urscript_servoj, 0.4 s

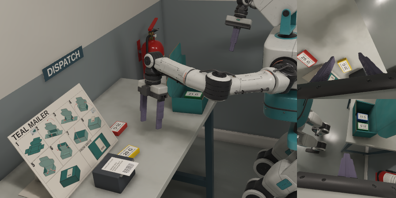R joints 129 80 -105 119 -59 85 -50, 370 -263 985, 13 43 -90, 99 0 14, 0. L joints 112 57 -106 83 -90 96 -91, 517 436 917, 5 20 -98, -92 40 3, 86. Torso joints 256. Base. Camera -100 1562 1698, 43 -78 -47, -89 -44 -9
servoj([2.2490, 1.4004, -1.8256, 2.0784, -1.0217, 1.4810, -0.8683]) # right
rq_move(255) # right
servoj([1.9500, 0.9951, -1.8424, 1.4402, -1.5784, 1.6813, -1.5815]) # left
rq_move(84) # left
set_torso([0.256])
set_base([0.000, 0.000, 0.0000])

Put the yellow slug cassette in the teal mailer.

servoj([1.8542, 0.8355, -1.8962, 0.9883, -1.6121, 1.5713, -1.6226]) # left
set_base([0.000, 0.000, -0.0003])
